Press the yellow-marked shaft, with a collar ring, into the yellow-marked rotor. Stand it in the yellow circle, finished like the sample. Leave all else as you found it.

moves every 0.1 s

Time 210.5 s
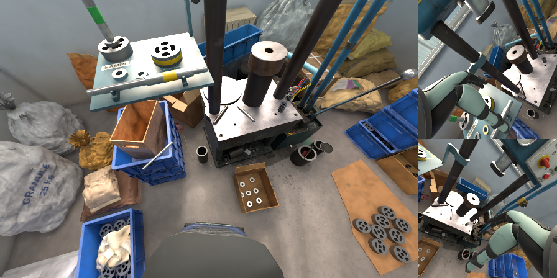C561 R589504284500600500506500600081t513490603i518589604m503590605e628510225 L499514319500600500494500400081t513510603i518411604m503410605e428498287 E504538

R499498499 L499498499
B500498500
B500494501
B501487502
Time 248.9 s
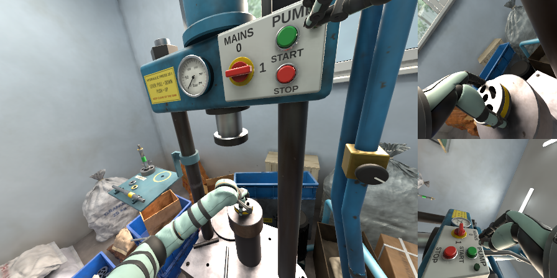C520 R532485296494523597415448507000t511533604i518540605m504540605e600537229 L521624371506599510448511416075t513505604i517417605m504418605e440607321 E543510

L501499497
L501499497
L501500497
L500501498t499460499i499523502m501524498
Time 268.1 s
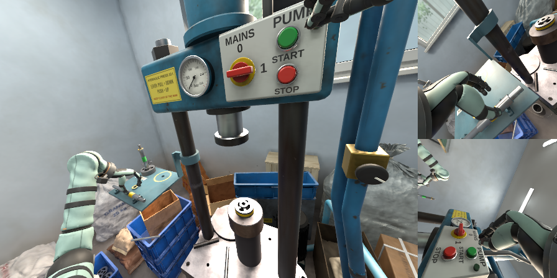C520 R533485297494523597415448507000t512533604i518540605m504540605e601538230 L403585377501600500447500415039t513487605i517435605m503435606e399591306 E543510

L458507523
L469505517
L480503511
L490501505
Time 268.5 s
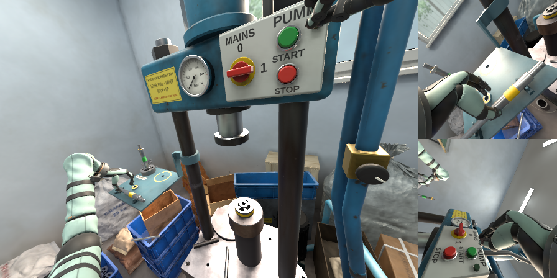C520 R533485296494523597415448507000t512533604i518540605m504540605e601538230 L391587384500600500447500415039t513487605i517435605m503435606e402585312 E543510

L497499500501500500500
hold
hold
hold
L498507500t500498499m500501499e506505503
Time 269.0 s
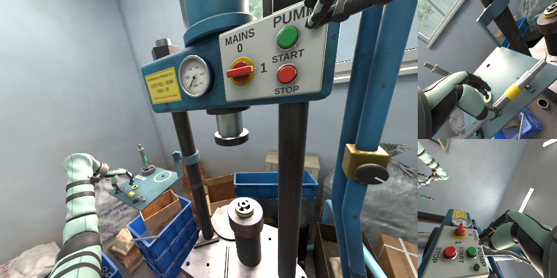C520 R533485297494523597415448507000t512533604i518540605m504540605e601538230 L391587384501600500447501415039t513487605i517435605m503435606e402585312 E543510

L497515501500499501500t501492499i500504500m500503499e508509503
L498516500t500498500i500502500m500502500e506510501
L499513498t500496500i500503500m500502500
L500507498t500502500i500501500
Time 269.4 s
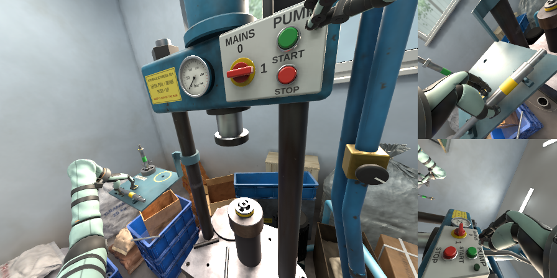C520 R533486297494523597415448507000t512533604i518540605m504540605e601538230 L390595384500600500448500415033t513483604i517437605m503437605e404590312 E543510

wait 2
Lt500501500
Lm500499500
hold
L500497498
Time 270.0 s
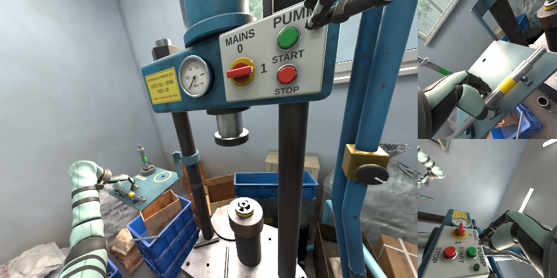C520 R533486297494523597415448507000t512533604i518540605m504540605e601538230 L390595384500600500448500415034t513484604i517438605m503437605e404590312 E543510

hold
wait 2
Lt500496500i500504500m500505500
hold
Lt500496500i500504500
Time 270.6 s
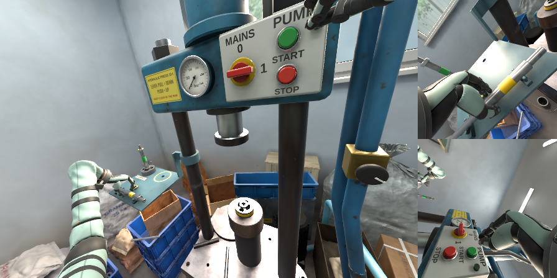C520 R533486297494523597415448507000t512533604i518540605m504540605e601538230 L390595384500600500448500415028t513481604i517441605m503440605e404590312 E543510

Lt500497500i500504500m500505500
Lt500497500i500504500
Lt500497500i500504500m500505500
Lt499497500i500504500m500505500
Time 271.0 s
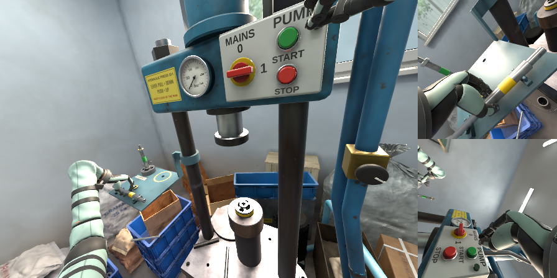C520 R533486297494523597415448507000t512533604i518540605m504540605e601538230 L390595384500600500448500415020t513478604i517445605m503445605e404590312 E543510

Lt499496500i500504500m500505500
Lt499500500i501500500m500501500
Lt501489497i500506498m500503498
Lt502478492i500513495m500507496
Lt503472488i499518492m501510495
Lt503473489i499517493
Lt503473489i499518493m500510496
hold
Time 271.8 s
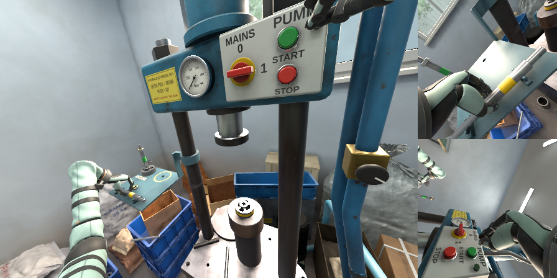C520 R533486297494523597415448507000t512533604i518540605m504540605e601538230 L390595384500600500448500415015t513476604i519448605m503448605e404590312 E543510

hold
hold
L500496499
L500494499
L501491498
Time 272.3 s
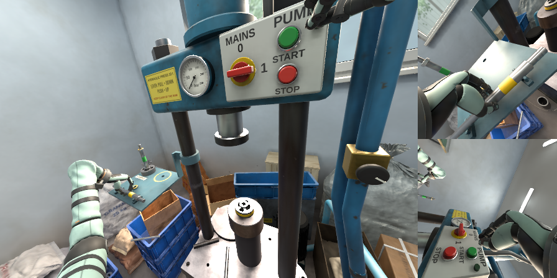C520 R533486297494523597415448507000t512533604i518540605m504540605e601538229 L390595384500600500448500415015t513476604i519449605m503448605e404590312 E543510

L501488498
L501485498500501500500
L500483497
L500484497
